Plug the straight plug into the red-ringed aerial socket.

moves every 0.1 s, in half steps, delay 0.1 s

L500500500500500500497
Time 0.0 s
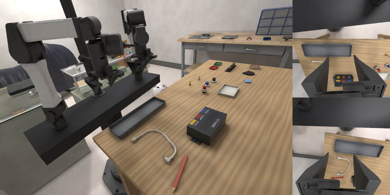C531 R443566387501600501561499579075 L479566432501600499563500578075

R495500494 L499502496500504500500
R485502483 L501506489499508498495
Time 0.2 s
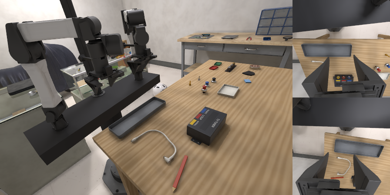C531 R443566387501600501561499579075 L479566432501600499563500578072

R472500468 L499510477497518497500
R459498451 L501516465495528497497
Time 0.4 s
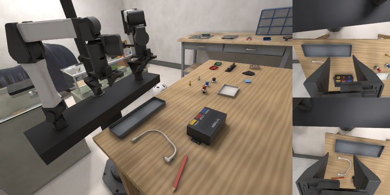C531 R441566386500600501562499578075 L479567432500600499564500577068

R449498433 L499522450490538495500
R440498423 L502528439489548494497
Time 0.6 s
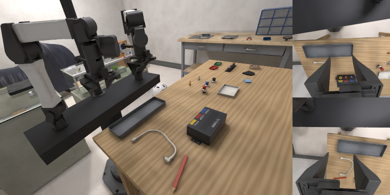C531 R438566382500600500563500577075 L478568430501600499568500573065

R436500418 L503532431488554492500
R433500415 L505534427486558491497
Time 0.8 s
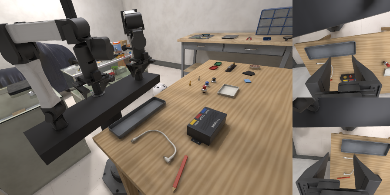C531 R434566376501600500565499576075 L478570426501600497575501566062

R437500422 L506536425485560492500
R442500431 L506536425485560492497
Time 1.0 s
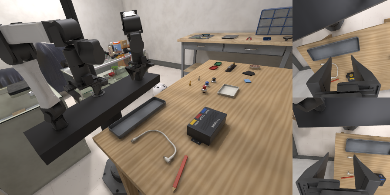C531 R429566369501600500565499576075 L477572421502600495583501556059

R451500444 L506536422483562493500
R461500459 L505536421483562493496
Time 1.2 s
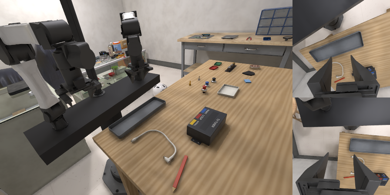C531 R425566364501600500565500576075 L477575417502600492590502544056

R475500474 L504536419483562496500
L501536419483562499497
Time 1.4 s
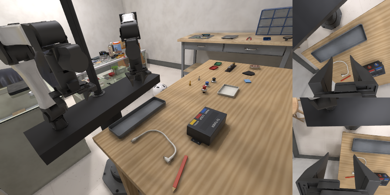C531 R422566361501600500564500577075 L477578412502599489595502532052

R492500497 L499534421484564500500
L496534423483564502497
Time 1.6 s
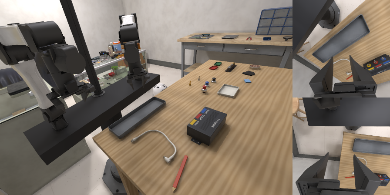C531 R421566359501600500563500578075 L478580406501599486598502519049

L493532423484564503500
L493534423484564503497
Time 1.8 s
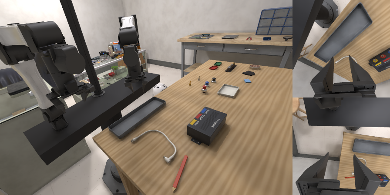C531 R421566359501600500562500578075 L477583401499599483600502505046

L494534420484564503500
L493536423486564505497
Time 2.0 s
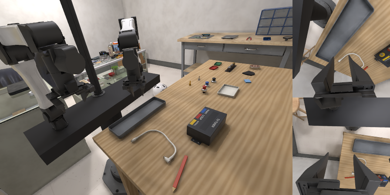C531 R421566359501600500562500578075 L477585396495598481600503491043

L493536423486564505500
L492536424486564505497
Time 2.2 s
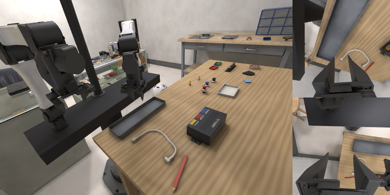C531 R421566359501600500562500578075 L477588391492597479597503478040

L490536429486564505500
L489536430486566505496
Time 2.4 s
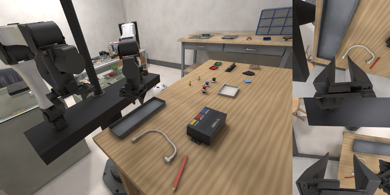C531 R421566359501600500562500578075 L477591386488597478593503464037

L489536430487566506500
L489536430487566506500
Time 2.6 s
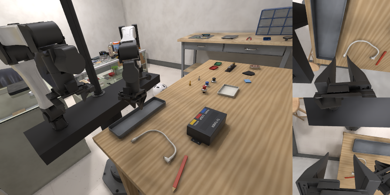C531 R421566359501600500562500578075 L476593381484596477588503452033

L487538434488562505500
L485542444491558505500
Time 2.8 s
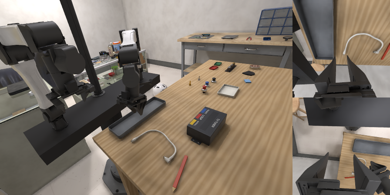C531 R421566359501600500562500578075 L476596374480595475580501440033

L482550455494550505500
L477558467497540505500
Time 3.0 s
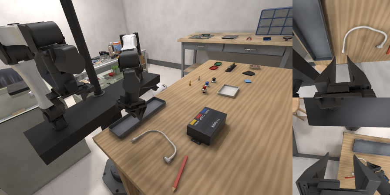C531 R421566359501600500562500578075 L475599369477594475572499430033

L474558480
L477550486498518504500
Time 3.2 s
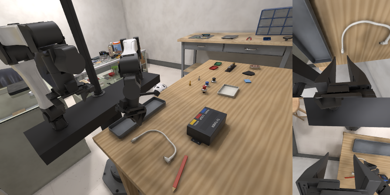C531 R421566359501600500562500578075 L474603367474594477565499424033

L482534486
hold
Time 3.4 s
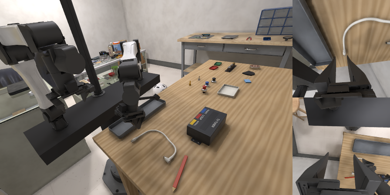C531 R421566359501600500562500578075 L472607367472594479562501422033

L492512488
L496508493498504501500
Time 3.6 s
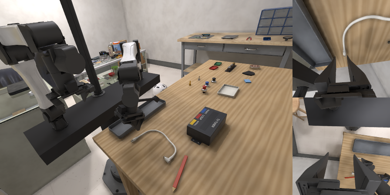C531 R421566359501600500562500578075 L472608366472593478561500421033

hold
hold
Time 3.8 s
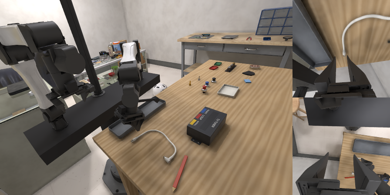C531 R421566359501600500562500578075 L472608366472593478561500421033

hold
hold
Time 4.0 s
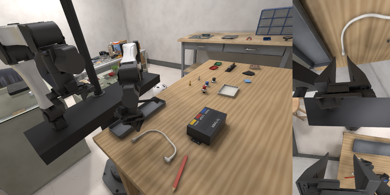C531 R421566359501600500562500578075 L472608365472593477561499421033

L494512500
L495522497503502503500
L492534488504502505500
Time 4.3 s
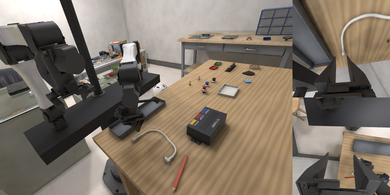C531 R421566359501600500562500578075 L472609365472593478561499421033

L490542480504500505500
L486544475501500504500
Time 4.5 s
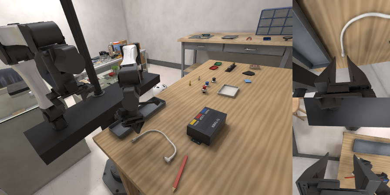C531 R421566359501600500562500578075 L471611363471593478561500421033

L483542480500500503496
L482538489
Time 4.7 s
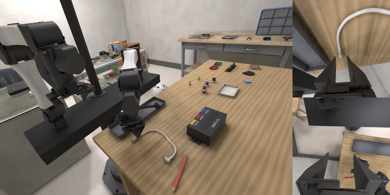C531 R421566359501600500562500578075 L471614361471593477560499420031

L485532492
L489522491500498503497
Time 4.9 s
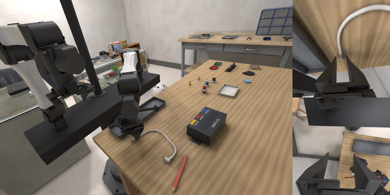C531 R421566359501600500562500578075 L470617361471593479560501420029

hold
hold
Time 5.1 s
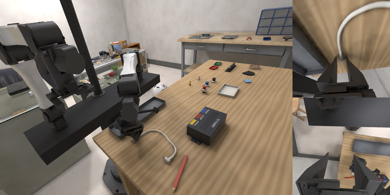C531 R421566359501600500562500578075 L469619360470593478560500420026

hold
L496504501500500503500
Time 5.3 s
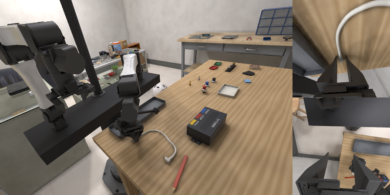C531 R421566359501600500562500578075 L469619360470593478560500420026

L496504501
hold
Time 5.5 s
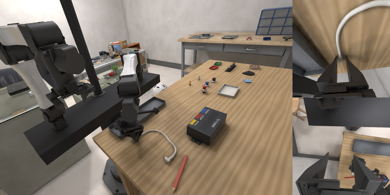C531 R421566359501600500562500578075 L469619360470593478560500420026

hold
L494502500501500502474
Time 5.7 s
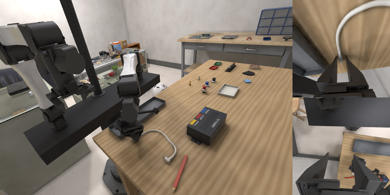C531 R421566359501600500562500578075 L469619360470593477560500420026

hold
hold
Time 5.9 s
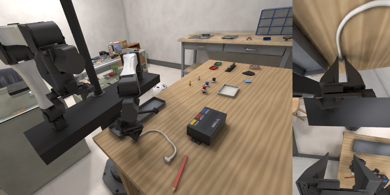C531 R421566359501600500562500578075 L469619360470593477560500420012

hold
hold
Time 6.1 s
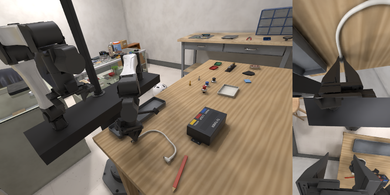C531 R421566359501600500562500578075 L469618359470593477560500420011

hold
L498488504501496502500
L501470507501492502500
L506444510503482500500
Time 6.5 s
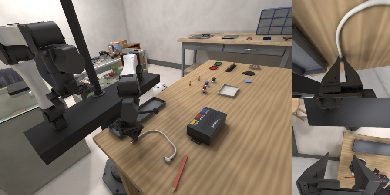C531 R421566359501600500562500578075 L469618359470593477560500420011

L516422515502472499500
L534426526502460499500
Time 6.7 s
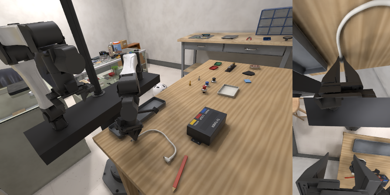C531 R421566359501600500562500578075 L469616359470593476562500422011

L551446543504450499500
L568472550504442499500
